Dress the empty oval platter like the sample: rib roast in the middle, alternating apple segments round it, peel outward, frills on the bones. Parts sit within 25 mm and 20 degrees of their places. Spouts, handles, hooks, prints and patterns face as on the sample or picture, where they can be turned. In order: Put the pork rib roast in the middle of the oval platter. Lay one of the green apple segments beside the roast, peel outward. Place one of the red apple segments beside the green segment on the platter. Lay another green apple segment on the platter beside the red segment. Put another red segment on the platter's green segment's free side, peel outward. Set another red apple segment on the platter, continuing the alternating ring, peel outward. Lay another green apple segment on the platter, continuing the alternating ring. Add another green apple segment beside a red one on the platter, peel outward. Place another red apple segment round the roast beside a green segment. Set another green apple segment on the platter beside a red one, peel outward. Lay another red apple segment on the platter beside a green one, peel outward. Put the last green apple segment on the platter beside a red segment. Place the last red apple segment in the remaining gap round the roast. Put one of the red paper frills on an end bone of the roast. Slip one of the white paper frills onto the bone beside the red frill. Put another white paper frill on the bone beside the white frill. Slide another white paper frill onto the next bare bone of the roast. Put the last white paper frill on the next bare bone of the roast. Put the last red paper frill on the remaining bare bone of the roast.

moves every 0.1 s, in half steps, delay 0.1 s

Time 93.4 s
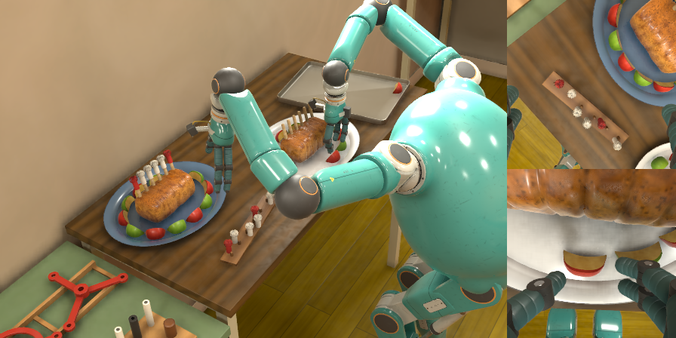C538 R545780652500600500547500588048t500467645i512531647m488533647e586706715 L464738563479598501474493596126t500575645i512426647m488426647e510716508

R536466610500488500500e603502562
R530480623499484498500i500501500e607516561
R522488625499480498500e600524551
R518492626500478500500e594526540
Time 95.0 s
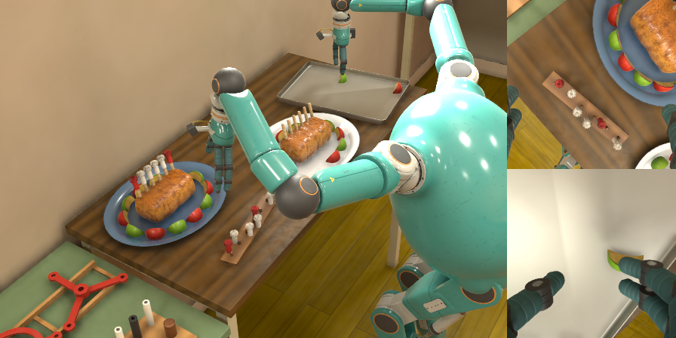C538 R559778757500600499492501600050t500466645i512533647m488533647e629721736 L464738564479598501474493596126t500575645i512426647m488426647e510717508

R497522530500490500500
hold
R501504502
hold
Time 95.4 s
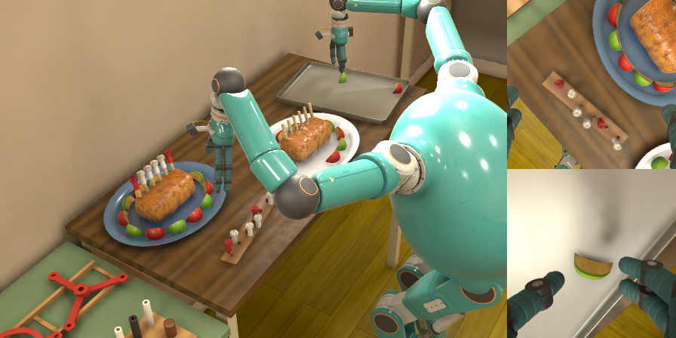C538 R559781764500600499486501599050t500466645i512533647m488533647e627723736 L464738564479598501474493596126t500575645i512426647m488426647e510717508

hold
R503506501502510499500
R507514502502520499500
R509526501500518500500
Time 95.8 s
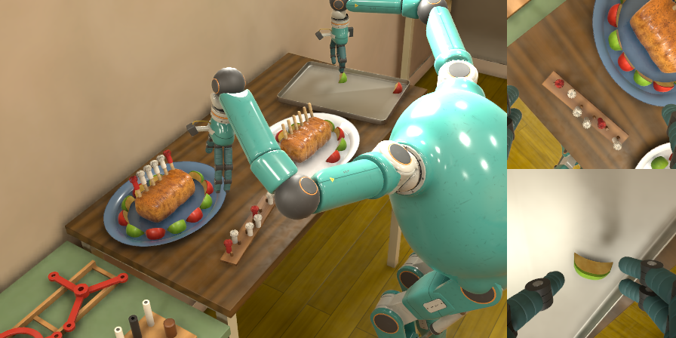C538 R559782764501600500491500600050t500466645i512533647m488533647e628723736 L464738564479598501474493596126t500575645i512426647m488426647e510717508

R504534501501512502500
R502540499
R500538500500502500500
R500528500
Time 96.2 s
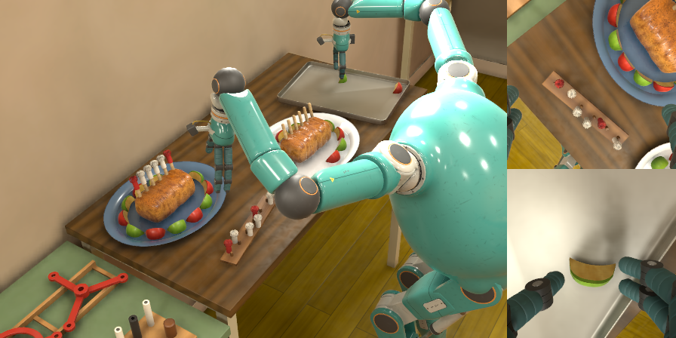C538 R560789764500600501498499600050t500466645i512533647m488533647e629726737 L464738564479598501474493596126t500575645i512426647m488426647e510717508

R500520500t500504500i500495500m500495500
R500510500t500512500i500488500m500487500
R500504500t500512500i500488500m500487500
Rt500501499i500500499m500498499
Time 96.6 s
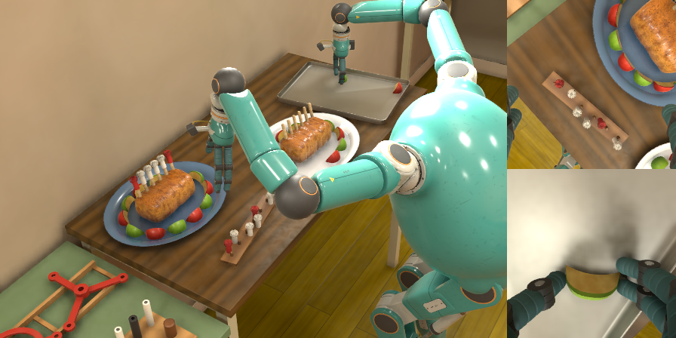C538 R560793764500600501498499600040t500471646i512526647m488530648e629726737 L464738564479598501474493596126t500575645i512426647m488426647e510717508

Rt500502498i500502499m500496498
R500504500t500504498i500502499m500494497
Rt500507498i500497499m500492498
Rt500507499
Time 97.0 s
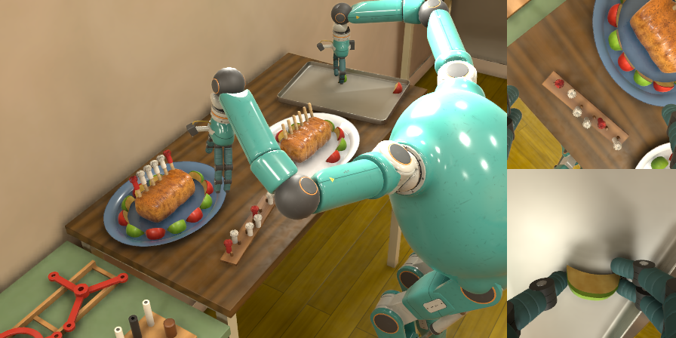C538 R560793764500600501498499600039t500471645i512524646m488530647e629726737 L464738564479598501474493596126t500575645i512426647m488426647e510717508

R500496500
R499490498
R499472496t500505499i500500501
R499456490t500502500i500502501m500494499
R496446459500502500500e508474493
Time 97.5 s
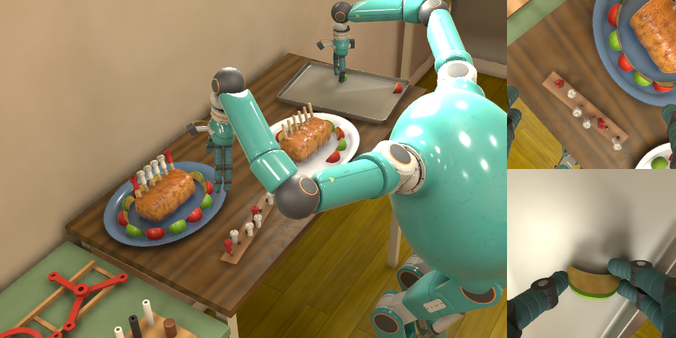C538 R560789763500600500498500600038t500471645i512523646m488530647e629725737 L464738564479598501474493596126t500575645i512426647m488426647e510717508

R493448425500504500500
R490456394500510500500t500503499m500495499
R487466378500516500500
R485476373499524498500
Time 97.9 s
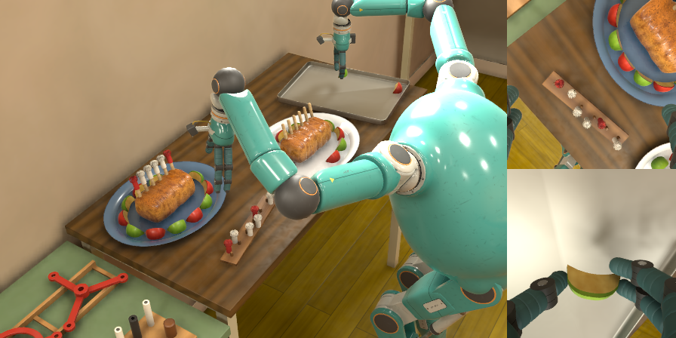C538 R558779745500600501504499600040t500470646i512524646m488530647e632720735 L464738564479598501474493596126t500575645i512426647m488426647e510717508

R484480369499528498500
R482484369499530498500t500505499m500494499e466474492
R482486369500532500500t500506499i500499500m500493499
R480488370500532500500
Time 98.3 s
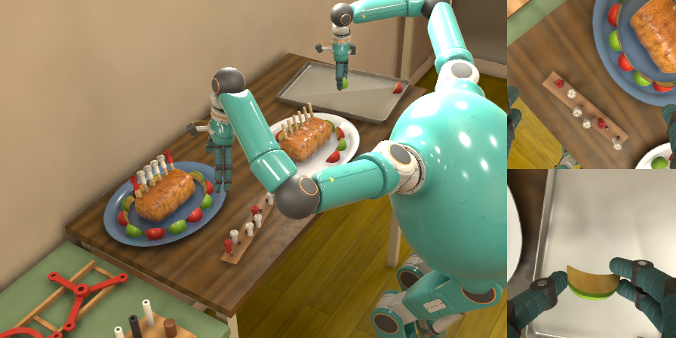C538 R554775717500600501524499597039t500471645i512524646m488530647e625715734 L464738564479598501474493596126t500575645i512426647m488426647e510717508

R479492371498532501500t500506498i500498499m500492498
R477494371498532501500e423476476
R476496369500532500500t500506498i500498499m500491498e414470466
R474498370500532500500t500505499i500499500m500492499e409468455
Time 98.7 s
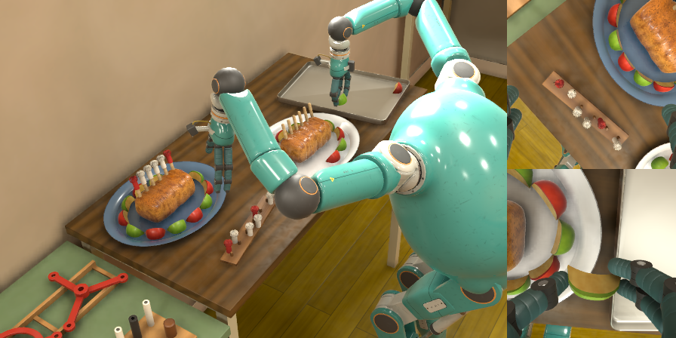C538 R549773688500600501546499589038t500471645i512522645m488530647e608710728 L464738564479598501474494596126t500575645i512426647m488426647e510717508

R472500370498532501500t500503500i500502501m500493499e406470446
R470504371498532501500e402474434
R465508373498530501500m500494499e403478425
R459520376500528500500e402488415
